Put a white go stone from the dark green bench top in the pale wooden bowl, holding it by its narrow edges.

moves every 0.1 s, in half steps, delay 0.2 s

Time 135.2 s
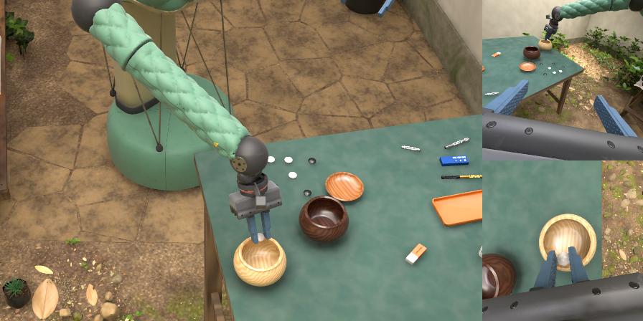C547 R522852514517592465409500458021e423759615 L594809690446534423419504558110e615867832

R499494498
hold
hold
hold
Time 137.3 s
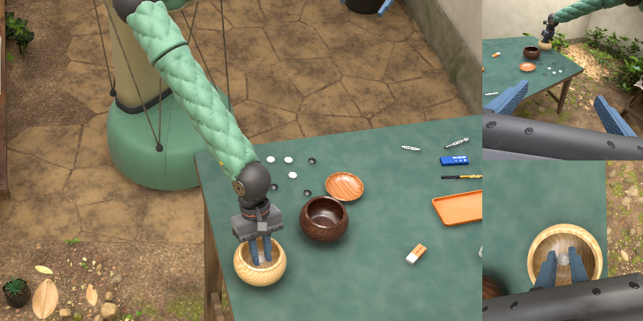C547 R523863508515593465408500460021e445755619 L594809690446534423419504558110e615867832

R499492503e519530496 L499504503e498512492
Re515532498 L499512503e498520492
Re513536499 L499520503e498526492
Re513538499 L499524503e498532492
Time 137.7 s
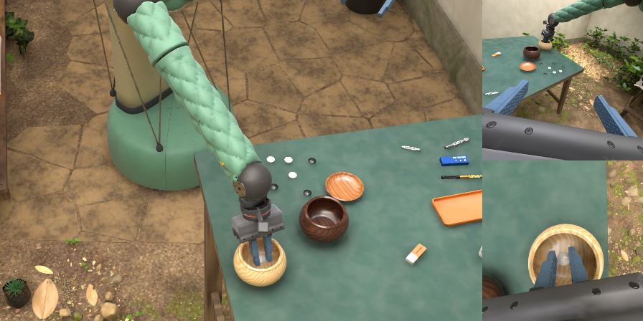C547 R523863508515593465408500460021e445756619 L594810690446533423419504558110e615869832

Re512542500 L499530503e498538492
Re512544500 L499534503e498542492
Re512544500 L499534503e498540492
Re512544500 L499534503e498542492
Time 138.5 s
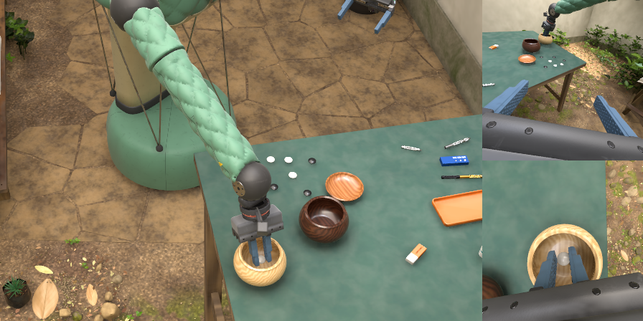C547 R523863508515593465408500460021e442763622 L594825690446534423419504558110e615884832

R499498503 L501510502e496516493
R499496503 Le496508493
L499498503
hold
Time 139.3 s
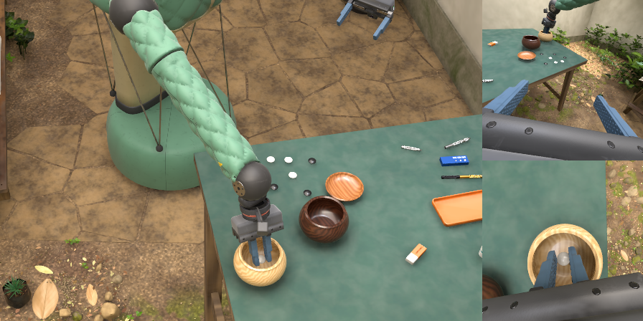C547 R524863508515593465408500460021e442765622 L594829690446534423419504558110e615887832

R497540499e503564477
R499522503e507546484
R500506504e510536490
Re513534490
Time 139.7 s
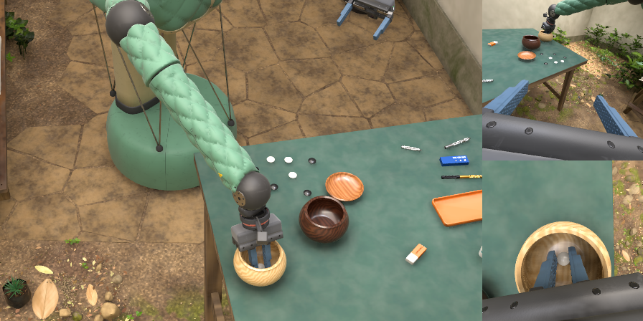C547 R524871507515593466408500460021e440772619 L594829690446534423419504558110e615887832

R500496504
hold
hold
R499496503
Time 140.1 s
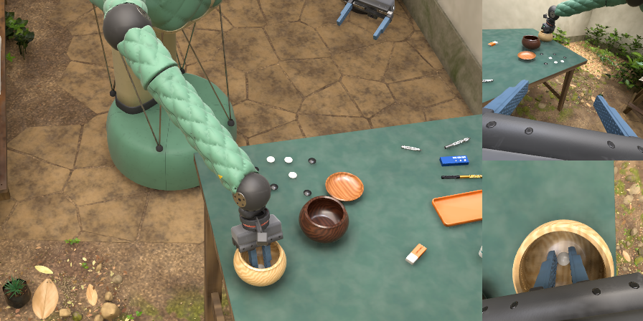C547 R524872508515593465408500460021e438774618 L594829690446534423419504558110e615887832

R499496503500500500510
hold
hold
hold
R499490503
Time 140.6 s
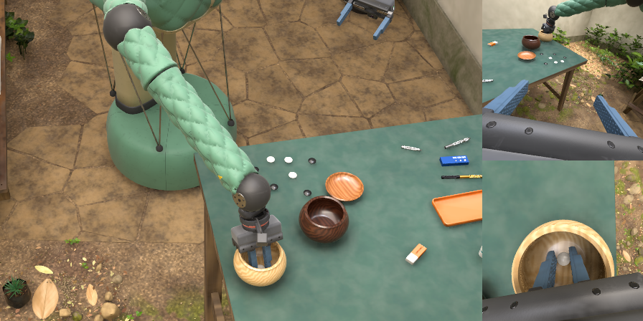C547 R524872508515593466408500460031e438774618 L594829690446534423419504558110e615887832

R498474505
R498452508
R497426511498500501500e489496501
R494404515496500500500e479484503
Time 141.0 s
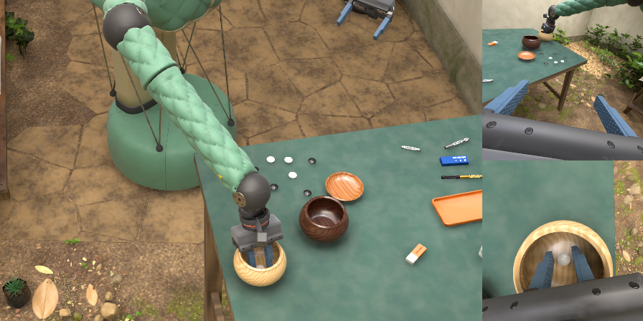C547 R524869508515593465408500460031e436772619 L594829690446534423419504558110e615887832

R489396522488500495500e470458512
R489400529482500492515e466440521
R485414538482500492500e459448521
R482426545482500492535e447464516
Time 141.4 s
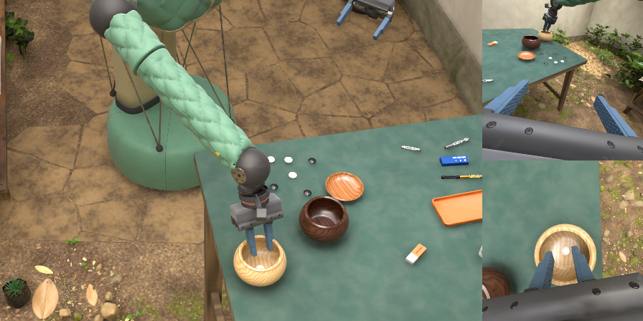C547 R522852510517591461408500460031e428764621 L594829690446534423419504558110e615887832

R480450541485500494500e457476513
R485466534491500496500e478480510
R494482522495500498500e499492503
R499492510
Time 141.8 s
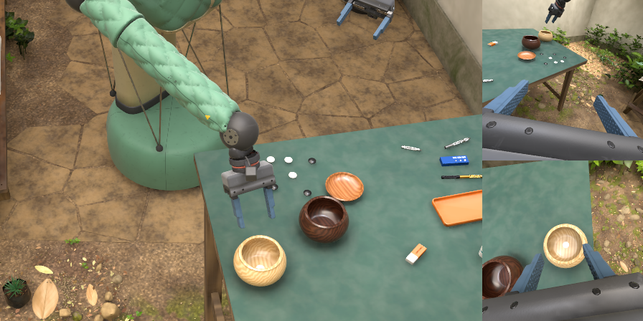C547 R518836520522583449408500460066e413750627 L594828690446534423419504558110e615887832

hold
hold
R497494504
hold
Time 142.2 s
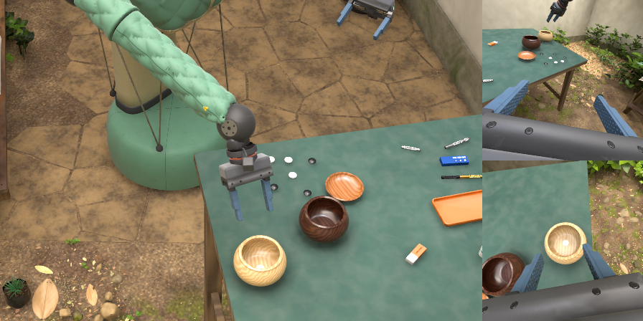C547 R518835521522582447408499460066e412749628 L594829690446534423419504558110e615887832

hold
hold
hold
hold
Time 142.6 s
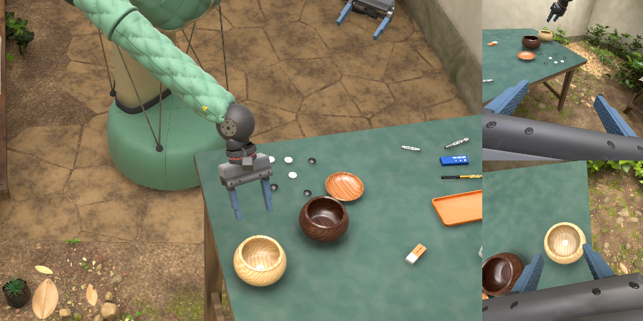C547 R518835521522582448408499460066e411749628 L594829690446534423419504558110e615887832

hold
hold
hold
hold
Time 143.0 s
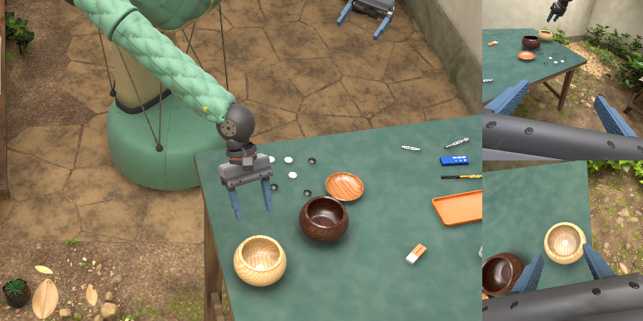C547 R518835521522582448408499460066e412749628 L594829690446534423419504558110e615887832

hold
hold
hold
hold
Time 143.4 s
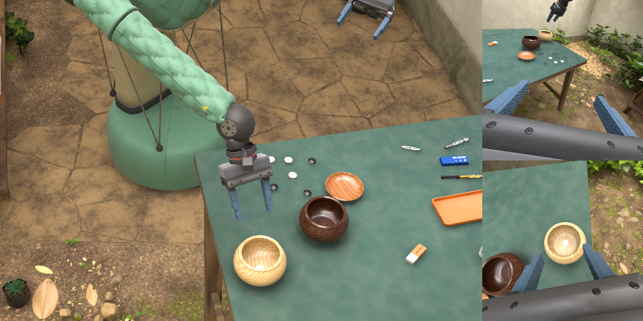C547 R518835521522582448408499460066e412749628 L594829690446534423419504558110e615887832

done
